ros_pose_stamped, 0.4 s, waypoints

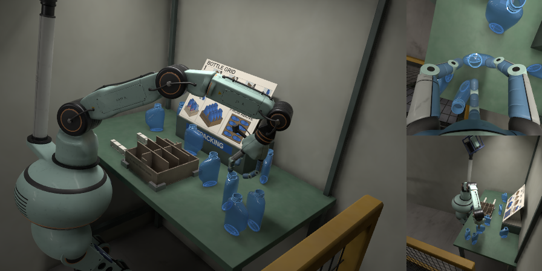R 315 -460 169, -12 40 -91, 96 -18 -21, 48, tips 0 -32 147, 28 16 147, -28 16 146. Base. Camera -571 -1144 805, 64 63 -43, 73 -68 10
pose: {position: {x: 0.3153, y: -0.4598, z: 0.1686}, orientation: {x: -0.764, y: -0.609, z: -0.080, w: 0.199}}
gripper: {position: 0.0478}
thumb: {thumb_x: 0.0000, thumb_y: -0.0316, thumb_z: 0.1468}
index: {index_x: 0.0276, index_y: 0.0160, index_z: 0.1466}
middle: {middle_x: -0.0277, middle_y: 0.0162, middle_z: 0.1465}
base: {forward: 0.0000, left: 0.0000, turn_left: 0.000}

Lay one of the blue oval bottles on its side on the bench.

pose: {position: {x: 0.3140, y: -0.4471, z: 0.1359}, orientation: {x: -0.761, y: -0.612, z: -0.079, w: 0.200}}
gripper: {position: 0.0409}
thumb: {thumb_x: 0.0000, thumb_y: -0.0256, thumb_z: 0.1468}
index: {index_x: 0.0236, index_y: 0.0130, index_z: 0.1466}
middle: {middle_x: -0.0237, middle_y: 0.0132, middle_z: 0.1465}
base: {forward: 0.0000, left: -0.0002, turn_left: 0.000}
